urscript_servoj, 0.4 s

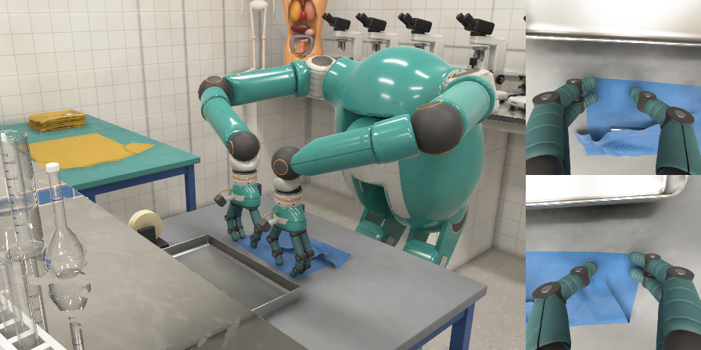R joints 99 47 -85 99 -96 75 -16, 483 -84 17, 0 0 -100, 0 -100 0, 40, tips 0 -30 145, 12 28 147, -12 28 146. L joints 104 46 -91 95 -92 71 -19, 494 82 17, -1 0 -100, -1 -100 0, 40, tips 0 29 145, 12 -28 146, -12 -28 146. Torso joints 418. Base. Camera 1178 817 556, -61 -73 -31, -77 64 -1
servoj([1.7193, 0.8237, -1.4756, 1.7225, -1.6839, 1.3135, -0.2805]) # right
rq_move(173) # right
set_thumb([0.000, -0.030, 0.145]) # right
set_index([0.012, 0.028, 0.147]) # right
set_middle([-0.012, 0.028, 0.146]) # right
servoj([1.8083, 0.8041, -1.5910, 1.6627, -1.6022, 1.2374, -0.3230]) # left
rq_move(174) # left
set_thumb([0.000, 0.029, 0.145]) # left
set_index([0.012, -0.028, 0.146]) # left
set_middle([-0.012, -0.028, 0.146]) # left
set_torso([0.418])
set_base([0.000, 0.000, 0.0000])

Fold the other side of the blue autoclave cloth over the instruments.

servoj([1.7111, 0.8229, -1.4764, 1.7193, -1.6934, 1.3018, -0.2823]) # right
rq_move(175) # right
set_thumb([0.000, -0.029, 0.145]) # right
set_middle([-0.012, 0.028, 0.147]) # right
servoj([1.8026, 0.7988, -1.5931, 1.6545, -1.6066, 1.2321, -0.3248]) # left
rq_move(175) # left
set_thumb([0.000, 0.029, 0.146]) # left
set_index([0.012, -0.028, 0.147]) # left
set_middle([-0.012, -0.028, 0.147]) # left
set_base([0.000, 0.000, 0.0001])
